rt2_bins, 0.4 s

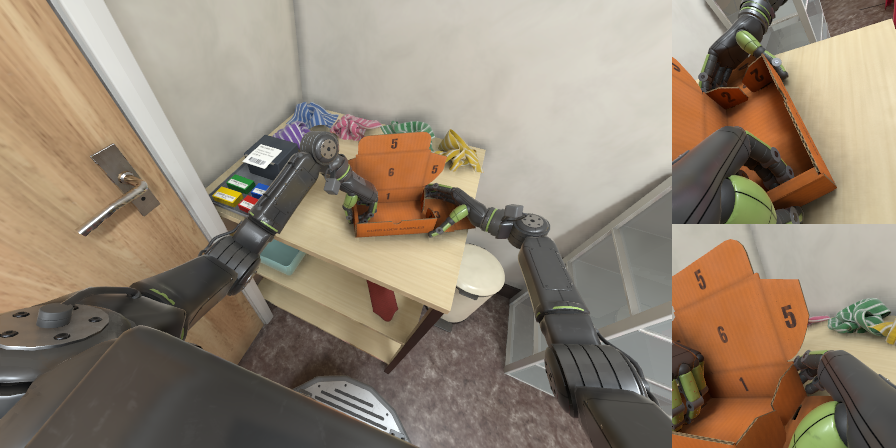R 595 -39 830, -23 84 -49, 88 39 26, 96, tips 17 -20 119, 20 115 119, 4 107 125, -13 104 122, -28 107 100. L 516 120 815, -14 2 -99, -43 90 8, 7, tips 14 -30 124, 22 -52 123, 6 -52 122, -10 -47 61, -21 -42 49. Base. Camera 89 25 1335, 59 22 -78, 35 -94 0

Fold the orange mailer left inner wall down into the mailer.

0 128 128 128 128 128 128 0 128 128 128 128 128 128 128 128 128 128 128 128 128 128 128 128 127 137 128 128 128 255 128 131 129 129 126 128 128 126 129 128 129 128 128 128 128 128 128 128
